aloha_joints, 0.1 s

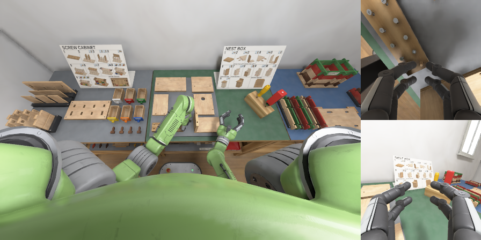R joints -19 -68 45 97 61 59 -5, 389 -293 199, 87 -50 0, -49 -85 17, 40, tips 18 -28 146, 18 28 146, -18 28 147, -18 -28 147. L joints -35 -17 54 66 134 129 -41, 397 -22 56, 0 0 -100, 87 -49 0, 18, tips 18 17 146, 18 -17 146, -18 -17 147, -18 17 147. Torso joints 804. Base. Head 0 65. Camera 92 -1 788, 42 0 -91, 0 -100 0
[-0.603, -0.304, 0.942, 1.153, 2.341, 2.245, -0.719, 0.14, 0.018, 0.017, 0.146, 0.018, -0.017, 0.146, -0.018, -0.017, 0.147, -0.018, 0.017, 0.147, -0.324, -1.180, 0.780, 1.697, 1.060, 1.028, -0.084, 0.31, 0.018, -0.028, 0.146, 0.018, 0.028, 0.146, -0.018, 0.028, 0.147, -0.018, -0.028, 0.147, 0.804, 0.000, 0.000, 0.000, -0.001, 1.136]

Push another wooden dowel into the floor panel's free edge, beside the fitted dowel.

[-0.601, -0.303, 0.941, 1.152, 2.342, 2.244, -0.720, 0.12, 0.018, 0.015, 0.146, 0.018, -0.015, 0.146, -0.018, -0.014, 0.147, -0.018, 0.014, 0.147, -0.324, -1.180, 0.780, 1.697, 1.060, 1.028, -0.083, 0.32, 0.018, -0.028, 0.146, 0.018, 0.028, 0.146, -0.018, 0.028, 0.146, -0.018, -0.028, 0.146, 0.804, 0.000, 0.000, 0.000, 0.000, 1.135]
